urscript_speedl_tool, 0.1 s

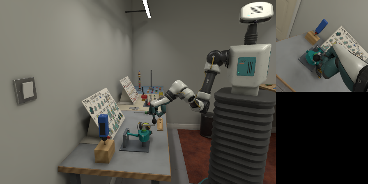R 86 339 841, -21 98 -2, -97 -21 -11, 0, tips 21 44 81, 17 48 125, 6 43 75, -10 40 66, -22 39 60. Base. Camera 1300, 0 21 98, 100 2 0

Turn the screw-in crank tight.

speedl(in_tool([0.011, 0.003, 0.006, 0.00, 0.00, 0.00]), a=5)
rq_move(255)
set_thumb([0.000, 0.000, 0.000])
set_index([0.000, 0.000, 0.000])
set_middle([0.000, 0.000, 0.000])
set_ring([0.000, 0.000, 0.000])
set_little([0.000, 0.000, 0.000])
set_base([0.000, 0.000, 0.00])
